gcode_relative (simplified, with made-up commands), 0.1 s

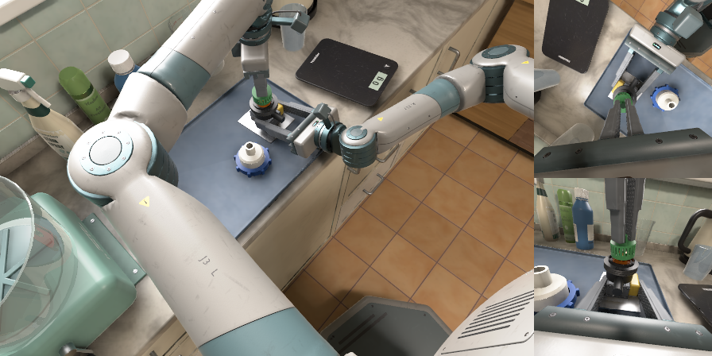R 707 -29 973, 92 23 -30, 25 -97 0, 66. L 707 -15 1076, 13 -8 -99, -82 55 -15, 12. Base. Camera 217 255 1650, 44 -22 -87, -57 -82 -8

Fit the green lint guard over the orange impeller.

T1 G91 G1 X0.0 Y0.0 Z0.0 A0.0 B0.0 C0.0 S55.8
T2 G91 G1 X0.0 Y-0.6 Z-2.2 A0.0 B0.0 C0.0 S9.6
